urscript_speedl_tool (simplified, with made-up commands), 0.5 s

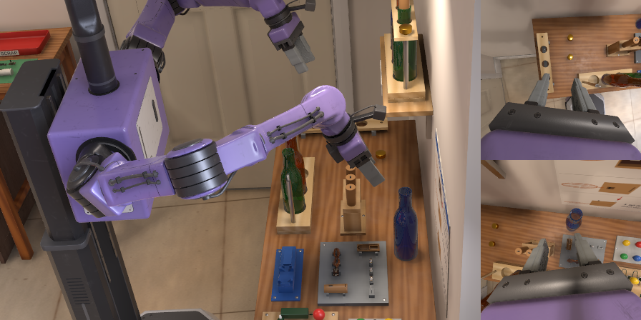R 140 1062 1336, 44 89 9, 18 0 -98, 52. L 29 1038 1774, 39 91 -16, -37 0 -93, 44. Base. Camera 1288, -8 60 80, 99 13 0

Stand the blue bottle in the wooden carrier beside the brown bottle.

right: speedl(in_tool([0.039, 0.052, 0.050, -0.01, 0.01, 0.05]), a=5)
right: rq_move(114)
left: speedl(in_tool([0.000, 0.000, 0.000, 0.00, 0.00, 0.00]), a=5)
left: rq_move(135)
set_base([0.000, 0.000, 0.000])
